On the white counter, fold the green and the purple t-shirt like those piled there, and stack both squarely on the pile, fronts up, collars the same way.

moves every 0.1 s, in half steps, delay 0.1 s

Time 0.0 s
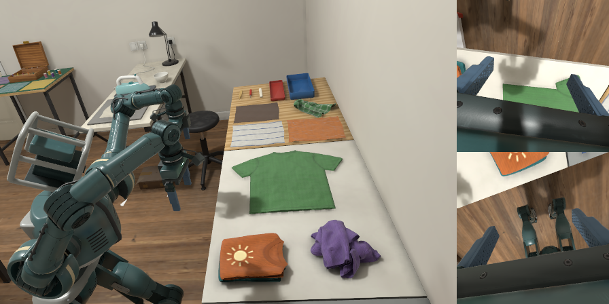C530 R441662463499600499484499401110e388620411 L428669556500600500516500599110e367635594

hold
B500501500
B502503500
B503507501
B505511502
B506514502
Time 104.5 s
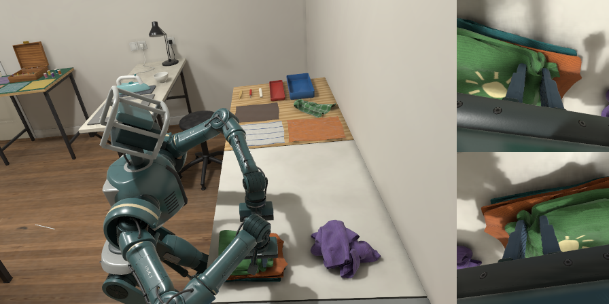C530 R491725447494596526400494500030e437691387 L491724477494599490600506498025e473647551

R511500500500500504512 L511500500500500504516
R511500500500500504500 L511500500
R511502500500500504512 L512502498499500504512
R511500500 L513500499500500504500
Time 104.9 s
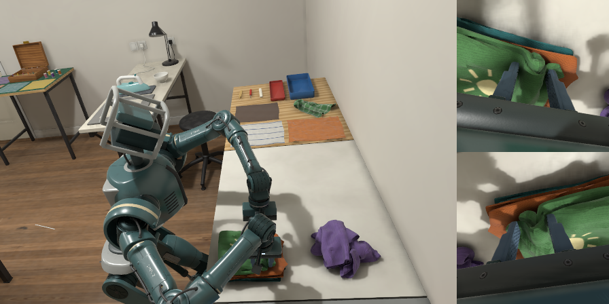C530 R493725447491596526400491500050e440692389 L493724477491599490600509498050e474649551

R513500499500498504512 L514500501500500504512
R515500500500498504500 L513502499500500504500
R515500500500500504512 L515502500500500504511
R513500501499500504500 L513500499
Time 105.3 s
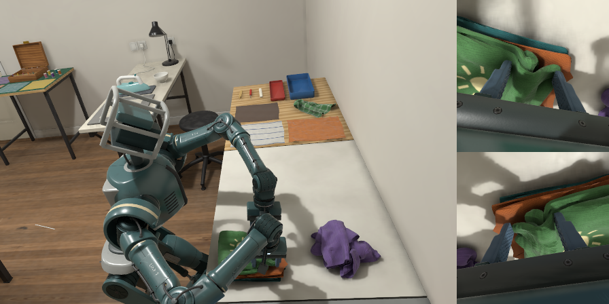C530 R496725447488596526401488500071e443692391 L496724477487599490599512498071e475652550

R513500501 L513500501499500504500
R515500500499500502500 L513500501
R515500500500500504500 L515500500500500504500e499506491
R515500500500500504500 L515500500
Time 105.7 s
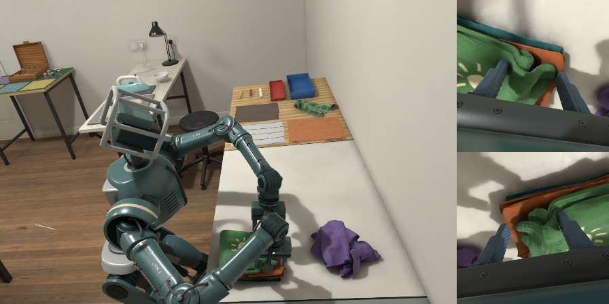C530 R499725447485595526401485500072e446692393 L499724477485598490599515498072e475654549

R515498500500500504500 L515500500501500503500
R514498501 L514498501499500502500
R513496501 L513496499
R511488500499500497500 L512488498501500498500
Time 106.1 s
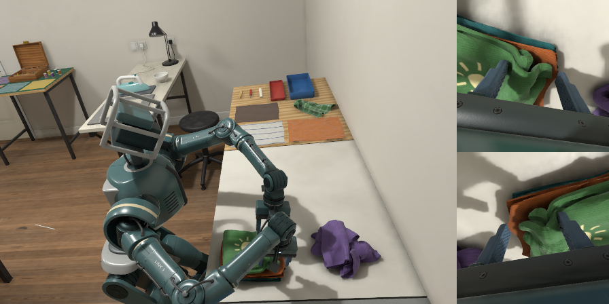C530 R502724447483595526401483500072e449691395 L502723477483598490599517498072e476656548

R509478499500500494500 L509478499500500494500
R507462499500500489500 L508462501500500489500
R505450498501502487500 L508450501499500487500
R504444500500502485500 L504446500500500485500e483458504
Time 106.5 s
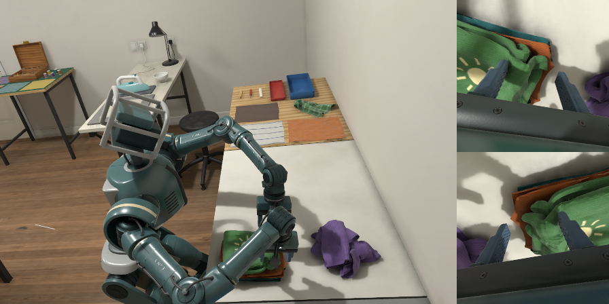C530 R503717447490596526401490500072e449688395 L504716477490599490599510498072e474652548

R504446500500502485500 L504446500500498485500e481456503
R504452500499502487500 L504452500501498487500e482464502
R504464501500502489500 L504464500499500491500
R502480501 L503482499
